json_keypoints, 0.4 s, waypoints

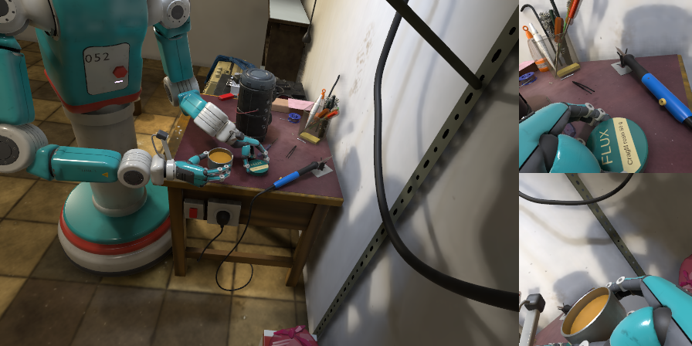R 371 96 535, -4 100 0, 100 4 -7, 46, tips 10 4 82, 15 59 83, 4 60 83, -7 28 37, -15 28 33. L 372 222 464, 60 -1 -80, 0 -100 1, 49, tips 8 -2 82, 15 -61 83, 4 -61 83, -7 -29 37, -14 -28 33. Camera 749 -223 928, -49 59 -64, 69 71 14
{"right": {"points": [375.0, -23.5, 534.8, 337.9, 95.3, 536.8, 403.4, 97.6, 532.2], "thumb": [10.3, 3.8, 82.4], "index": [15.3, 59.2, 83.2], "middle": [3.5, 59.6, 82.7], "ring": [-7.0, 28.0, 36.9], "little": [-14.5, 27.7, 33.4]}, "left": {"points": [299.6, 223.4, 560.4, 371.6, 187.8, 464.7, 371.8, 257.0, 464.2], "thumb": [7.8, -1.8, 82.0], "index": [15.4, -60.6, 82.8], "middle": [4.3, -61.1, 82.7], "ring": [-6.9, -28.6, 36.6], "little": [-14.4, -27.7, 33.1]}}

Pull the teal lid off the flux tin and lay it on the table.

{"right": {"points": [375.0, -23.4, 535.0, 345.1, 95.6, 536.5, 396.2, 97.4, 532.9], "thumb": [11.4, 33.8, 76.4], "index": [15.1, 45.2, 82.4], "middle": [3.3, 43.6, 79.8], "ring": [-7.2, 28.2, 36.8], "little": [-14.2, 27.7, 33.3]}, "left": {"points": [300.3, 222.9, 557.8, 372.3, 184.7, 462.2, 372.5, 259.2, 461.6], "thumb": [8.1, 1.9, 82.0], "index": [15.9, -64.0, 82.8], "middle": [4.7, -64.6, 82.9], "ring": [-7.2, -28.0, 37.1], "little": [-14.1, -27.7, 33.0]}}
